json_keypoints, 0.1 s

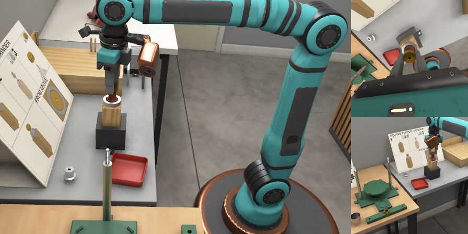R 626 14 193, 0 1 -100, -33 -94 -1, 31. Camera 644 882 724, -19 -79 -58, -98 15 12
{"arm": {"points": [625.5, 13.4, 313.4, 634.1, 38.4, 193.5, 616.9, -10.1, 193.2]}}

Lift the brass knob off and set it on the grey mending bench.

{"arm": {"points": [624.5, 14.0, 323.6, 631.3, 34.1, 203.7, 618.7, -5.5, 203.5]}}
